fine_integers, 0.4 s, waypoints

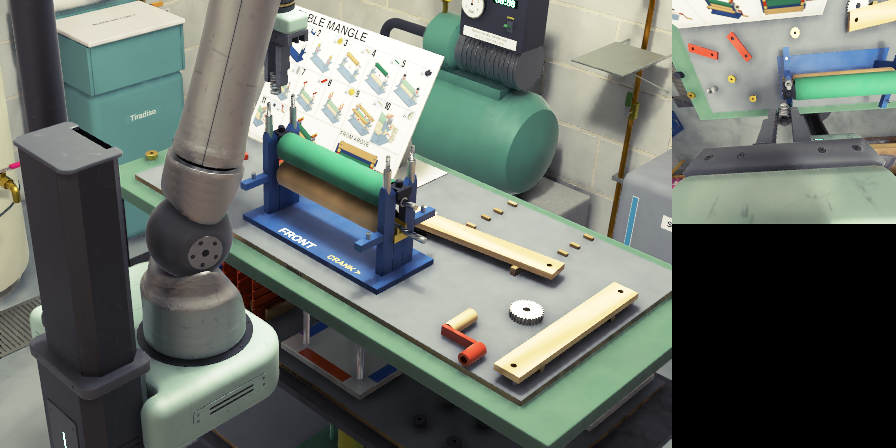R 417 250 274, 0 1 -100, 1 -100 -1, 19. Base. Camera -645 -963 904, 62 61 -50, 71 -70 2
41694,25023,27401,-31351,-186,-28,1862,0,0,0

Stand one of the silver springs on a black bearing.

41956,23922,22650,-31369,-5,25,23,-4,-9,0
